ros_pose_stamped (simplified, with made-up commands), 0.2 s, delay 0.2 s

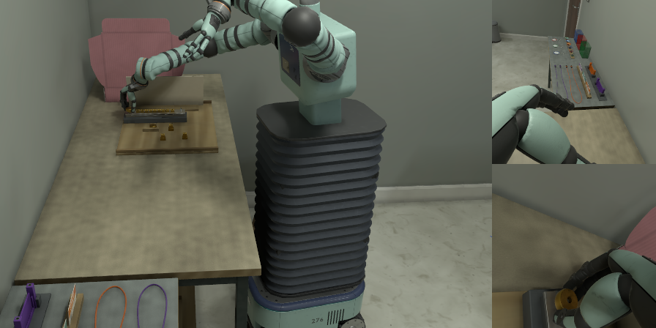R 606 -367 59, 1 0 -100, 59 -81 1, 20, tips 11 22 105, 18 55 105, 3 53 105. L 484 234 458, 76 -17 -63, -2 -97 24, 81, tips 13 10 103, 18 -89 104, 3 -89 105. Base. Camera 718 1663 860, -24 -85 -46, -96 26 2
right_pose: {position: {x: 0.6061, y: -0.3666, z: 0.0593}, orientation: {x: 0.951, y: 0.310, z: 0.005, w: 0.002}}
right_gripper: {position: 0.0197}
right_thumb: {thumb_x: 0.0110, thumb_y: 0.0217, thumb_z: 0.1047}
right_index: {index_x: 0.0180, index_y: 0.0550, index_z: 0.1052}
right_middle: {middle_x: 0.0030, middle_y: 0.0529, middle_z: 0.1049}
left_pose: {position: {x: 0.4839, y: 0.2341, z: 0.4581}, orientation: {x: 0.901, y: 0.042, z: 0.417, w: 0.114}}
left_gripper: {position: 0.0806}
left_thumb: {thumb_x: 0.0127, thumb_y: 0.0103, thumb_z: 0.1033}
left_index: {index_x: 0.0178, index_y: -0.0890, index_z: 0.1043}
left_middle: {middle_x: 0.0034, middle_y: -0.0895, middle_z: 0.1053}
base: {forward: 0.0000, left: 0.0000, turn_left: 0.000}

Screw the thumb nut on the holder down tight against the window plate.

right_pose: {position: {x: 0.6073, y: -0.3665, z: 0.0616}, orientation: {x: 0.923, y: 0.385, z: 0.000, w: 0.001}}
right_gripper: {position: 0.0265}
right_thumb: {thumb_x: 0.0106, thumb_y: 0.0182, thumb_z: 0.1048}
right_index: {index_x: 0.0180, index_y: 0.0577, index_z: 0.1051}
right_middle: {middle_x: 0.0030, middle_y: 0.0572, middle_z: 0.1048}
left_pose: {position: {x: 0.4845, y: 0.2343, z: 0.4578}, orientation: {x: 0.901, y: 0.042, z: 0.417, w: 0.114}}
